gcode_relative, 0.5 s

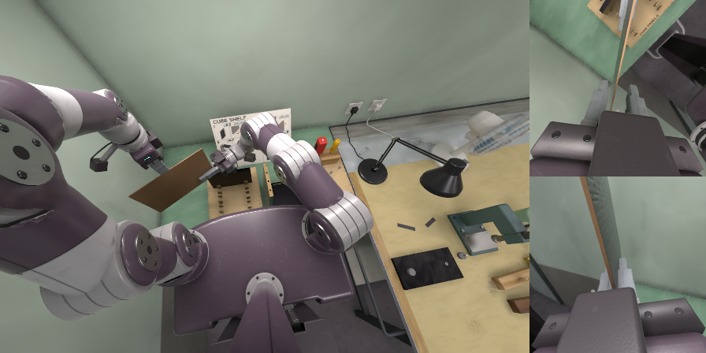R 360 178 1139, -50 87 0, 87 50 1, 7. L 320 244 1337, 1 1 -100, -86 -50 -1, 30. Base. Camera 2 -9 1843, 41 -8 -91, -18 -98 0

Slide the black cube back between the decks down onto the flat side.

T1 G91 G1 X-0.1 Y0.1 Z0.0 A0.0 B0.0 C0.0 S0.0
T2 G91 G1 X-44.7 Y87.6 Z0.4 A0.0 B0.1 C17.4 S29.6
